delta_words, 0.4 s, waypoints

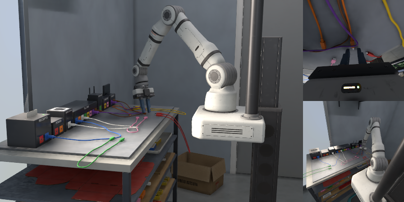R -27 401 2018, 17 94 -29, 86 1 52, 23. Base. Camera 434, 0 17 99, 100 0 0

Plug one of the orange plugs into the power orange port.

R left 8 down 8 away 12 B500500500
